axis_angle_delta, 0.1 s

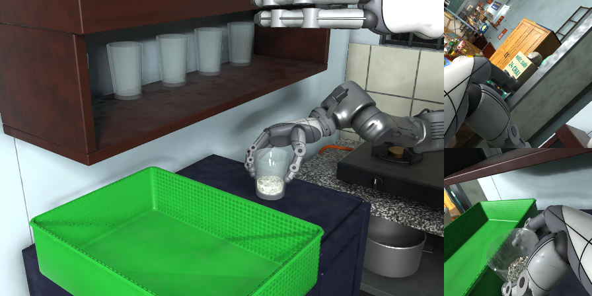R 640 231 141, -14 78 -61, 98 18 1, 56, tips 12 13 134, 25 85 135, 7 87 135, -11 85 131. L 442 523 504, 99 -2 -14, -4 -99 -13, 104, tips 9 10 133, 25 -112 135, 7 -113 135, -11 -113 131. Camera 202 975 539, 56 -74 -38, -80 -60 0

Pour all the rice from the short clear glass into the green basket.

right position: 0.2 3.0 3.8; rotation: -0.42 -0.38 0.83 7.6; gripper: 4.2; thumb: 0.1 3.0 -0.5; index: -0.1 -1.8 -0.3; middle: 0.0 -0.8 -0.1; ring: 0.0 -0.5 -0.1
left position: 0.0 0.0 0.0; rotation: 0.49 -0.70 -0.51 0.1
